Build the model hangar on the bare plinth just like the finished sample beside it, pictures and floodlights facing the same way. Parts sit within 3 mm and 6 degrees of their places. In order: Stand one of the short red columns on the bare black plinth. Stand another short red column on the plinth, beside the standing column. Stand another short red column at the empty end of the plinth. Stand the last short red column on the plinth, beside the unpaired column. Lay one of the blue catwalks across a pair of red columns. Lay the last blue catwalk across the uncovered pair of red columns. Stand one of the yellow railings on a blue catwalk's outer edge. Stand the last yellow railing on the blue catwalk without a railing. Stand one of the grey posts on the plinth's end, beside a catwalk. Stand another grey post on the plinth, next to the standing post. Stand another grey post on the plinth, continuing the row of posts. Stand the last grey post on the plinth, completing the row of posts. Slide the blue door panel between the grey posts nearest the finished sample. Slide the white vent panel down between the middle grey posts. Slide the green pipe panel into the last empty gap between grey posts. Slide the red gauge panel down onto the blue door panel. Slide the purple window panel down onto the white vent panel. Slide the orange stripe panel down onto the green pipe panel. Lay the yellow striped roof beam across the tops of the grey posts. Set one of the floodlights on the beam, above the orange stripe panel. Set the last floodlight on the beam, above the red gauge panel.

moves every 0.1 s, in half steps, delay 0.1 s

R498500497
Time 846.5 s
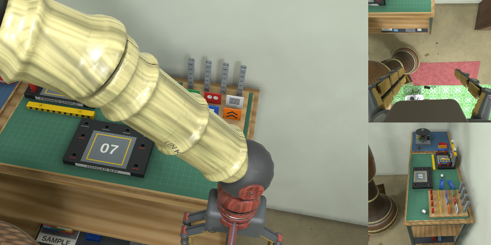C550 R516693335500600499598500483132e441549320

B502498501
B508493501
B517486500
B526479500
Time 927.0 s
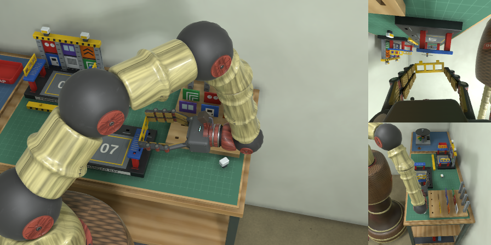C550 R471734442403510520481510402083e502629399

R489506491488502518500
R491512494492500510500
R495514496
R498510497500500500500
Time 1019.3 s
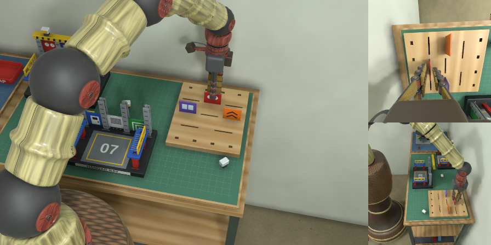C550 R521750496500600500479500402018e474615421

hold
hold
R498496497500500500482
R498498497
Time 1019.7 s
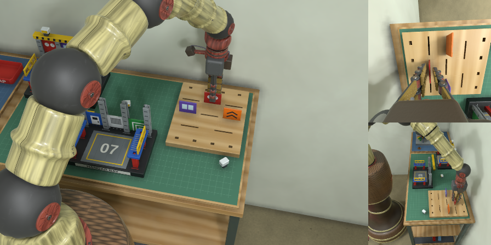C550 R521752496500600500479500402018e475616421

hold
hold
hold
hold
hold
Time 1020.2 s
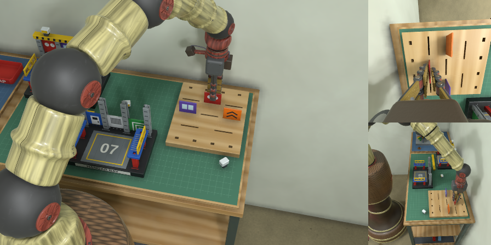C550 R521752496500600500479500402005e475616421

hold
hold
hold
hold
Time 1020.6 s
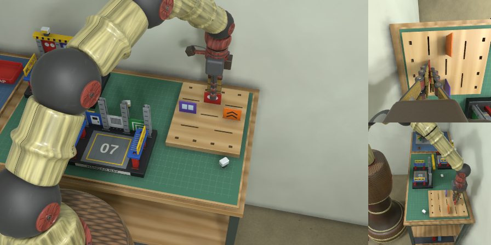C550 R521752496500600500479500402003e475616421

hold
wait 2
R496496498
hold
hold
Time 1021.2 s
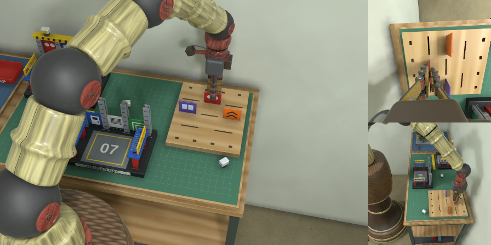C550 R521752496500600500479500402003e475616421

R496498498
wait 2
R496480498
R492460496
R473438492
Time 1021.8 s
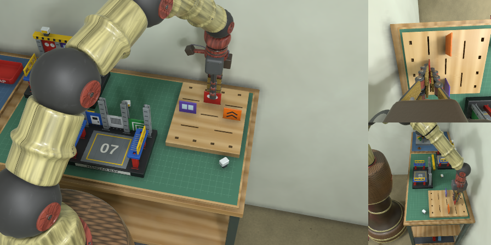C550 R521750496501600500479500402003e474616421

R450430485
R424436479
R403448473
R391460469
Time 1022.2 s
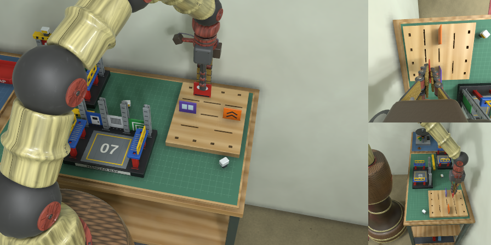C550 R510737493501600501479501402003e468604416

R389460470
R390458472
R389458470
R389458470
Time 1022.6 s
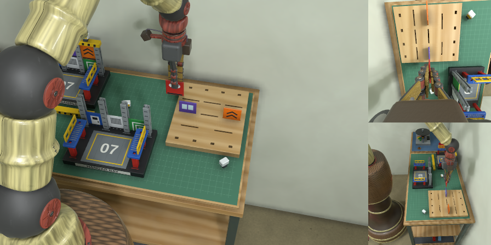C550 R488730487501600501479501402003e455592410

R391458469
R391458469
R392458471
R392458471
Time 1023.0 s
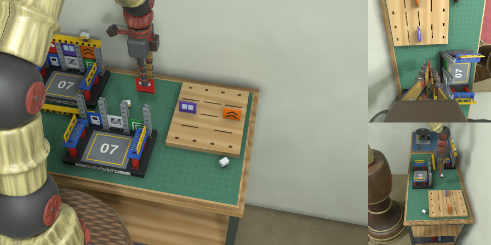C550 R466721481501600501479501402003e443582402

R392460471
R391458469
R392460471
R399468471
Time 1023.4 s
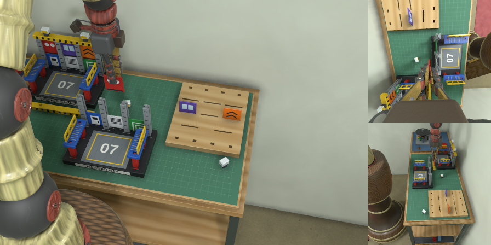C550 R444713476501600501479501402003e432575393

R414480475
R443500483
R472518490
R492522496
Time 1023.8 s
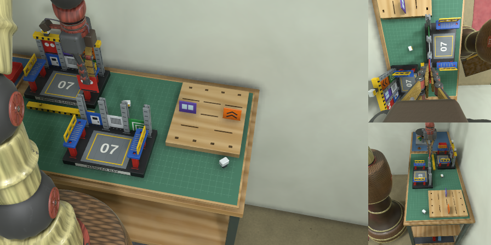C550 R428711472501600500479501402003e425572387

R499514498
R501504497
hold
hold
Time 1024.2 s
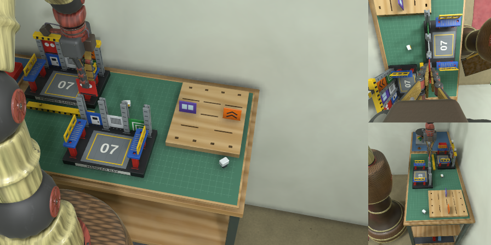C550 R428714472500600500479500402003e424573389

hold
hold
hold
hold
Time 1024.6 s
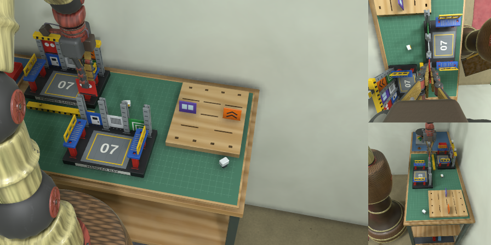C550 R427714472501600500479500402003e424573389

R505500497
hold
hold
R502498499
hold
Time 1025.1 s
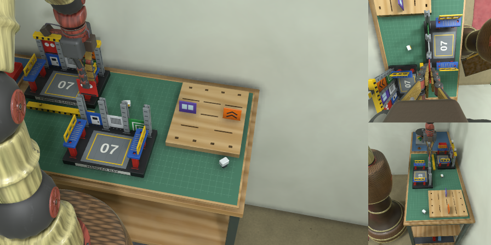C550 R428714472500600500479500402003e425573389

hold
R502506496
R505516497
R505526497
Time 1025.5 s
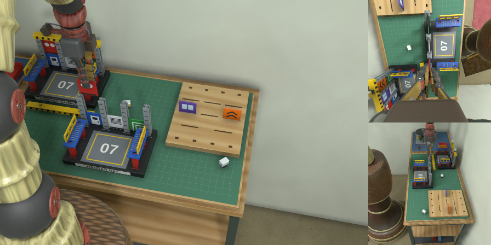C550 R428714472501600500479500402003e425573390

R503530498
R502544496
R501558494
R501562494
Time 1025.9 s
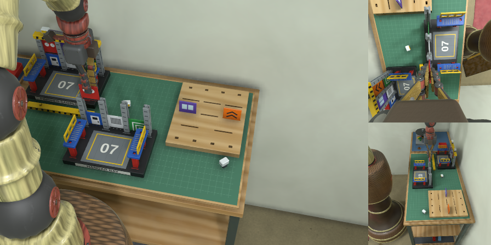C550 R428721472500600500479500402003e425576394

R501552497
R501536497
R502524496
R502510496
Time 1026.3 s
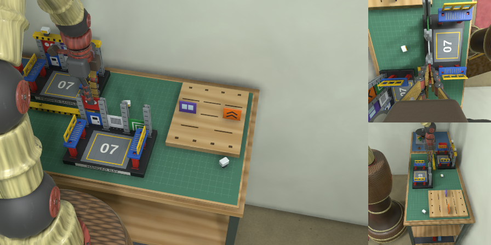C550 R428732472500600500479500402003e425581400

hold
R501498497
hold
hold
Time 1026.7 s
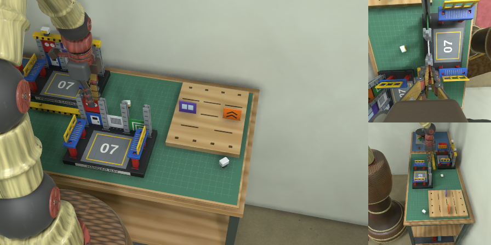C550 R428734472500600500479500402003e425582401

hold
R502498496500500500510
R502498496500500500509
hold
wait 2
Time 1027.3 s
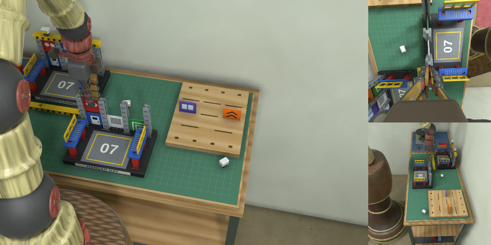C550 R428734472501600500479500402003e425582401

hold
hold
hold
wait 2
R502480499
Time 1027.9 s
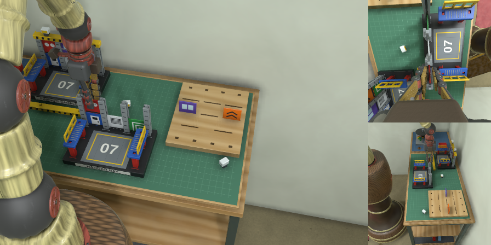C550 R428734472501600500479500402015e425582401

R502462499
R502446499
R504444495
R519436499
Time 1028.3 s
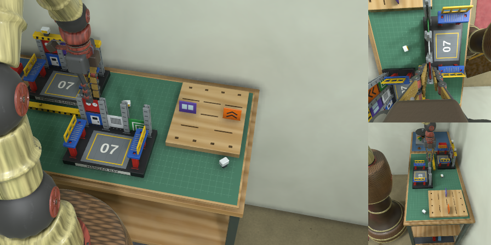C550 R428726472501600500479500402015e425579397

R540436507500500500503
R574464514
R598502517
R610530518
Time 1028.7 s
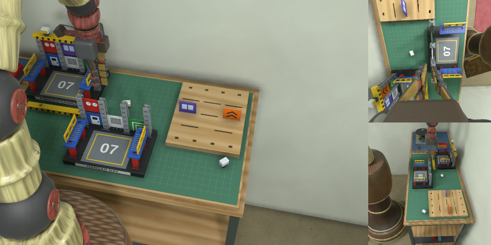C550 R438716474500600501479501402017e428575392

R610536521
R608536517
R608536515
R609536516
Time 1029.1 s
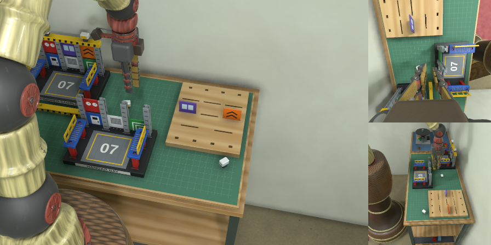C550 R460723478500600500479500402018e438580399

R610538518
R609538519
R608540517
R605540517
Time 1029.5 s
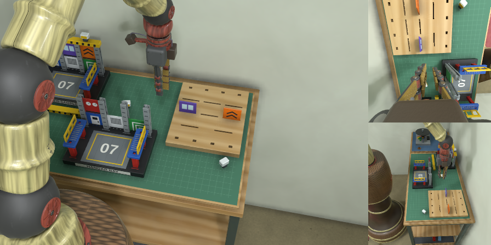C550 R482731482500600500479500402018e450588406

R598542517
R570544511
R539546505
R513536498
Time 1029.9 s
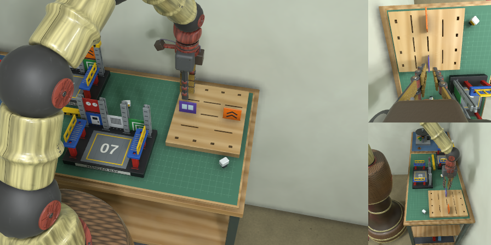C550 R500739486499600500479500402018e461597412

R501520497
R498508497
hold
R499500498
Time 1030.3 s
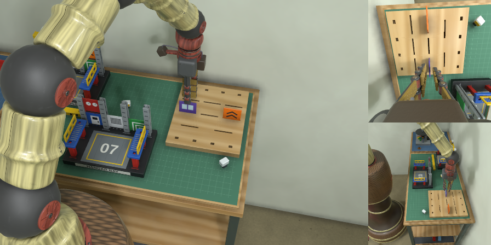C550 R501744486500600500479500402018e463601414

hold
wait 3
R495496496
R493496497
hold
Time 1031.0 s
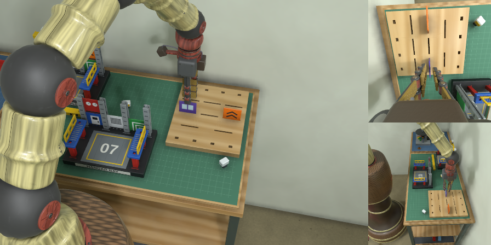C550 R501744486501600500479500402018e463601414

hold
R499500498
hold
R499506498
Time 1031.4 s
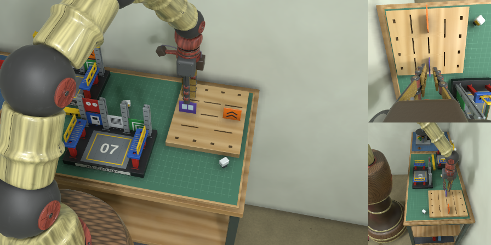C550 R500743486501600500479500402018e462600414

R498520497
R498536497
R499540498500498500500
R499532498
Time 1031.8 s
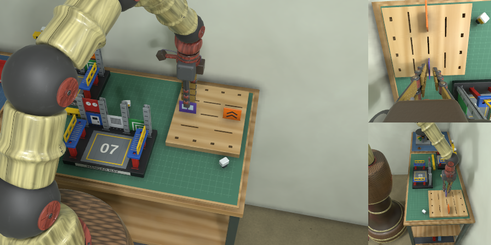C550 R500749486500600500479500402018e463603416

R499516498500500500500
hold
hold
R498498497500500500482
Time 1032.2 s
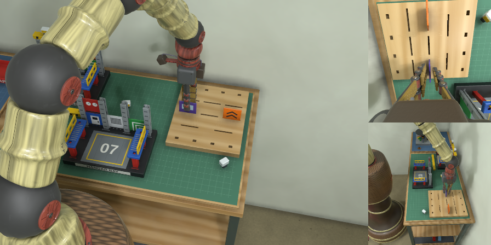C550 R500752486500600500479500402018e464606417

hold
hold
R498498497
hold
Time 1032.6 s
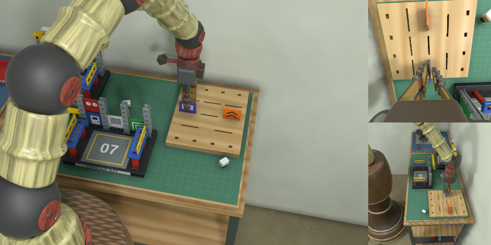C550 R500752486500600500479500402010e464606417

hold
hold
hold
hold
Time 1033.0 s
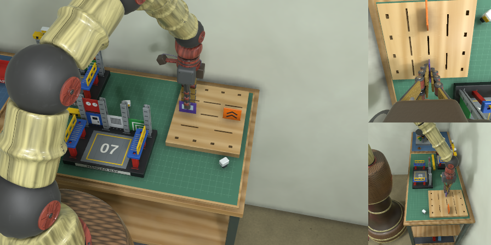C550 R500752486500600500479500402003e464606417

hold
hold
hold
R499482498
R495464496
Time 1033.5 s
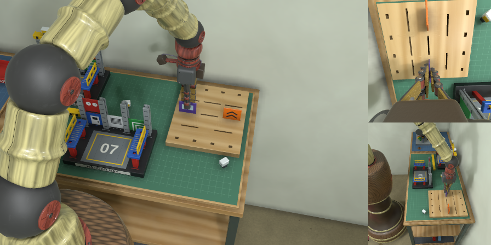C550 R500752486500600500479500402003e464606417

R477444491
R455436482
R432432478
R417432473
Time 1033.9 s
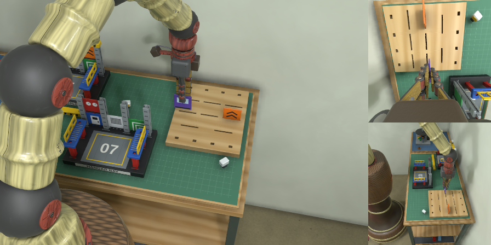C550 R495741484501600500479500402003e460598413

R412432472
R412432472
R414434471
R414434471
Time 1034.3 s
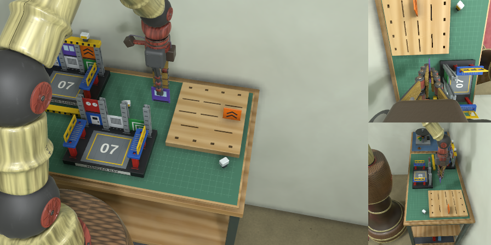C550 R477727479501600500479501402003e449586404

R412434469
R414432471
R414432471
R414438471
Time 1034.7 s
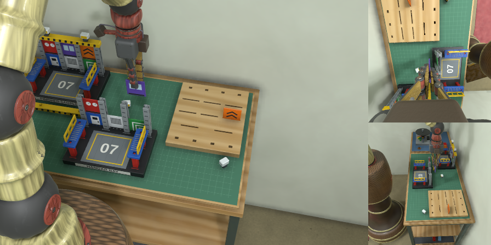C550 R460714473501600500479501402003e438576393

R423468474
R438502479
R464526485
R486528493
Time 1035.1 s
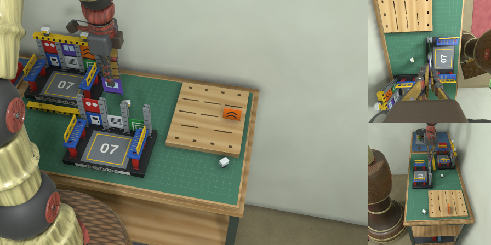C550 R445710468501600500479500402003e431571386

R499520496
R502510496
hold
R499500496
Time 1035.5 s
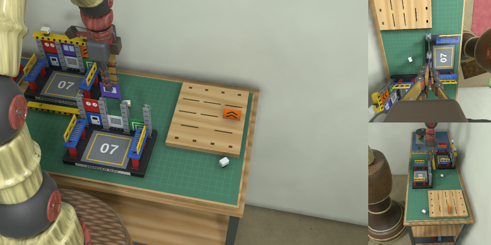C550 R444714468500600500479500402003e431573387

hold
hold
hold
hold
R503498498
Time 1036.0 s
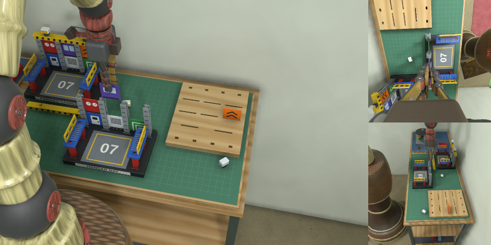C550 R444714468500600500479500402003e431573388

R505498497
R505500497
hold
hold
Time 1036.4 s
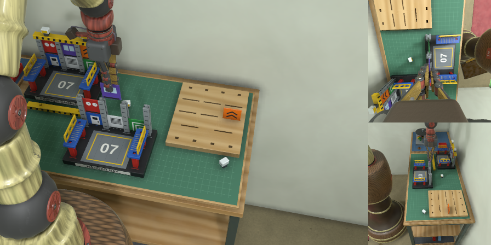C550 R445714468500600500479500402003e431573388

hold
R501506497
R501516497
R501526497
R502530499
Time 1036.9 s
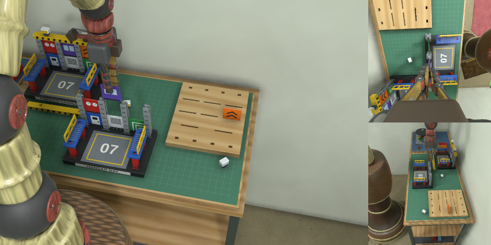C550 R445716468500600500479500402003e431573389

R502544496
R502558496
R502562496
R501550497
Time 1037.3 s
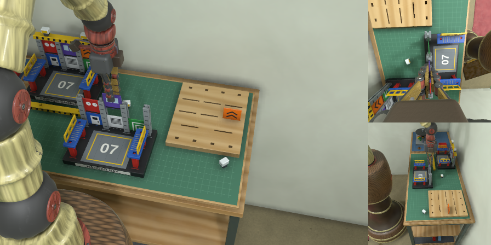C550 R445726468500600499479499402003e432577394

R502536496
R501524494
hold
hold
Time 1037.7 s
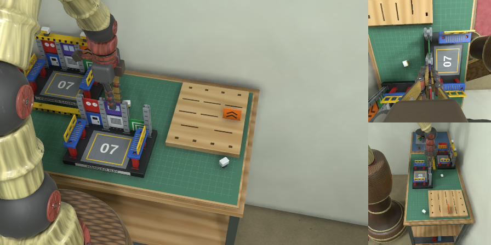C550 R445733468500600500479500402003e433581399

R501500497
hold
hold
hold
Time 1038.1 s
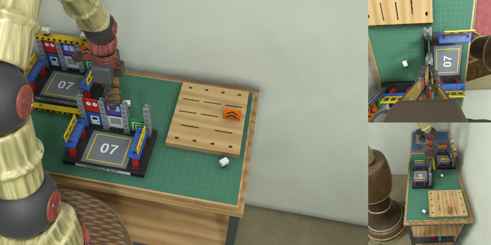C550 R445733468500600500479500402003e433581399

hold
R502500496500500500510
R502500496500500500509
hold
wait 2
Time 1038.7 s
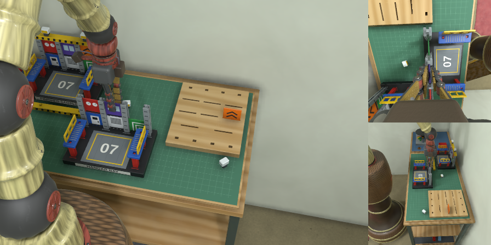C550 R445734468500600500479500402014e433582399

hold
hold
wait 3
R501480497
R501460497
